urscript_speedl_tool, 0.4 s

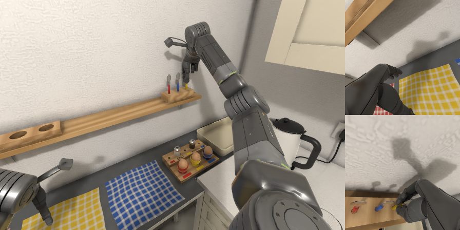R 67 223 720, 0 100 0, -6 0 100, 1, tips 16 37 124, 24 53 125, 7 53 125, -10 42 57, -22 42 51. L -383 464 262, 0 100 0, 75 0 -66, 96, tips 15 12 123, 21 -106 124, 4 -106 125, -13 -107 122, -28 -104 102. Base. Head -49 30. Camera 599, 0 50 87, 100 0 0

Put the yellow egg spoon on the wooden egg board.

speedl(in_tool([0.001, 0.001, -0.041, -0.02, 0.00, 0.00]), a=5) # right
rq_move(255) # right
set_thumb([0.000, 0.000, 0.000]) # right
set_index([0.000, 0.000, 0.000]) # right
set_middle([0.000, 0.000, 0.000]) # right
set_ring([-0.001, 0.003, -0.002]) # right
set_little([0.000, 0.000, 0.000]) # right
speedl(in_tool([0.000, 0.000, 0.000, 0.00, 0.00, 0.00]), a=5) # left
rq_move(0) # left
set_thumb([0.000, 0.000, 0.000]) # left
set_index([0.000, 0.000, 0.000]) # left
set_middle([0.000, 0.000, 0.000]) # left
set_ring([0.000, 0.000, 0.000]) # left
set_little([0.000, 0.000, 0.000]) # left
set_base([0.000, 0.000, 0.000])
set_head([0.00, 0.00])
